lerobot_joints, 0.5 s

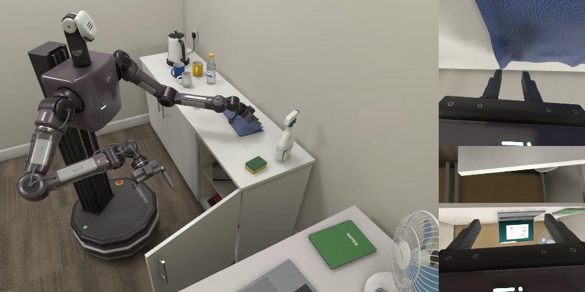R joints 13 60 -38 131 11 -86 72, 508 -291 876, 71 -41 -58, 50 87 0, 110. L joints 40 19 -10 54 8 -53 28, 760 441 787, 62 40 -67, -55 84 -1, 34. Torso joints 626. Camera 952 -1010 1802, -21 74 -64, 96 29 2
{"right_j1.pos": 13.3, "right_j2.pos": 59.9, "right_j3.pos": -37.7, "right_j4.pos": 131.1, "right_j5.pos": 10.8, "right_j6.pos": -86.4, "right_j7.pos": 72.1, "right_grip.pos": 100, "left_j1.pos": 40.4, "left_j2.pos": 19.0, "left_j3.pos": -9.9, "left_j4.pos": 54.2, "left_j5.pos": 8.3, "left_j6.pos": -52.5, "left_j7.pos": 28.1, "left_grip.pos": 31, "t1.pos": 625.9}

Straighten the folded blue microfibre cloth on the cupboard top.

{"right_j1.pos": 13.4, "right_j2.pos": 59.8, "right_j3.pos": -37.7, "right_j4.pos": 130.9, "right_j5.pos": 10.8, "right_j6.pos": -86.4, "right_j7.pos": 72.1, "right_grip.pos": 100, "left_j1.pos": 34.9, "left_j2.pos": 22.1, "left_j3.pos": -6.9, "left_j4.pos": 66.6, "left_j5.pos": 5.1, "left_j6.pos": -59.5, "left_j7.pos": 29.5, "left_grip.pos": 31, "t1.pos": 626.1}
